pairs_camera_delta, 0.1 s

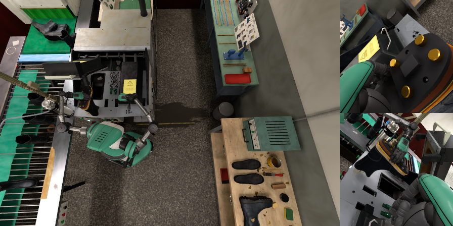R -468 -123 1332, -22 11 97, -96 -17 -20, 0, tips 21 44 80, 18 48 125, 7 44 74, -10 40 66, -22 38 60. L -944 -151 1482, -2 14 99, -100 6 -3, 80, tips 17 -2 125, 21 -96 126, 4 -97 125, -12 -99 122, -28 -94 107. Base. Camera 2448, 1 -27 -96

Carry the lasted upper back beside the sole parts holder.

R: position x=+2 y=+2 z=-1 rotation rx=+0.1 ry=-0.1 rz=+0.0 thumb thumb_x=+1 thumb_y=+1 thumb_z=+0 index index_x=+0 index_y=+0 index_z=+0 middle middle_x=+0 middle_y=+0 middle_z=+0 ring ring_x=+0 ring_y=+0 ring_z=+0 little little_x=+0 little_y=+0 little_z=+0 | L: position x=+19 y=+5 z=-11 rotation rx=+0.8 ry=-1.7 rz=-6.1 grip=-15 thumb thumb_x=+0 thumb_y=-54 thumb_z=-12 index index_x=+0 index_y=+28 index_z=+1 middle middle_x=+0 middle_y=+16 middle_z=-1 ring ring_x=+0 ring_y=+6 ring_z=+1 little little_x=+0 little_y=+0 little_z=+0 | base forward=+0 left=+0 turn_left=+0.0
